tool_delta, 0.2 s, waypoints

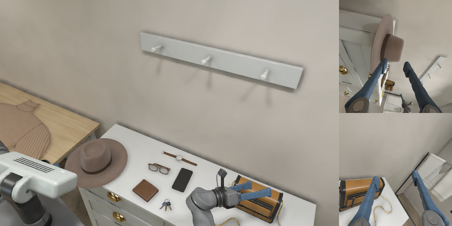R 339 866 601, 94 14 31, 33 -62 -72, 100. L -605 1107 884, 75 10 65, 5 -99 9, 51. Camera 1201, 0 63 78, 100 0 0

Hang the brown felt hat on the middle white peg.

R500500500500500500500 L500441478491499504500
